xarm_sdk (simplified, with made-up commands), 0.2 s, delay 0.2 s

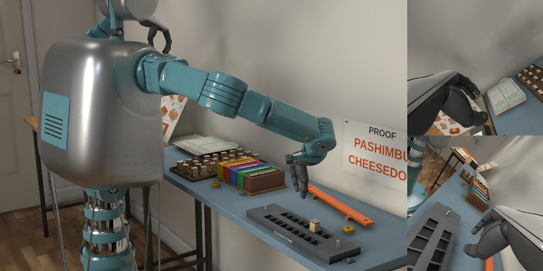R 325 -523 90, 10 5 -99, 46 88 9, 15, tips 15 26 125, 15 68 125, 6 43 74. L 412 250 429, 0 0 -100, -100 0 0, 39, tips 15 -19 124, 24 -74 125, 6 -74 125. Base. Camera -729 -1403 589, 61 75 -24, 77 -64 -3
right.set_servo_cartesian([324.9, -522.8, 90.5, 175.1, 3.7, 151.9])
right.set_gripper_position(132)
right.move_thumb(14.8, 25.9, 124.6)
right.move_index(15.1, 68.2, 125.5)
right.move_middle(6.4, 43.5, 74.1)
left.set_servo_cartesian([411.9, 250.0, 429.0, 179.9, 0.0, -90.0])
left.set_gripper_position(349)
left.move_thumb(15.1, -19.5, 124.1)
left.move_index(23.7, -73.9, 125.5)
left.move_middle(5.9, -73.9, 125.3)
base.move(0.0, 0.0, 0.0)

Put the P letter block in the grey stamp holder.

right.set_servo_cartesian([385.0, -414.3, 90.4, 176.0, 4.9, 156.0])
right.set_gripper_position(130)
right.move_thumb(14.4, 26.1, 124.8)
right.move_index(14.9, 67.9, 125.4)
right.move_middle(6.4, 43.6, 74.3)
left.set_servo_cartesian([411.7, 250.1, 429.1, 179.9, 0.0, -90.0])
left.move_thumb(15.2, -19.2, 124.2)
left.move_index(23.8, -73.2, 125.6)
left.move_middle(5.9, -74.1, 125.3)
base.move(-0.1, 0.0, 0.0)
